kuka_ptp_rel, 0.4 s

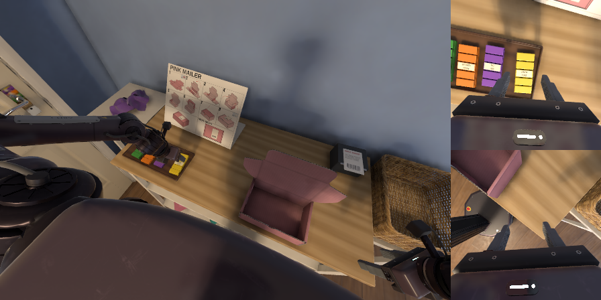R joints 88 105 -102 139 -66 -7 77, 297 -319 174, 17 18 -97, 70 -72 -1, 65. L joints 56 92 -91 120 -39 -24 112, 381 390 81, 34 3 -94, 10 -100 0, 62. Torso joints 801. Base. Camera 116 30 701, 52 24 -82, 42 -91 0

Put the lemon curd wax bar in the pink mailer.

R: PTP_REL {A1 -0.02, A2 0.20, A3 -0.01, A4 0.08, A5 0.04, A6 0.01, A7 -0.13}
L: PTP_REL {A1 -4.50, A2 -4.73, A3 -2.96, A4 -5.68, A5 8.23, A6 -1.08, A7 -3.49}
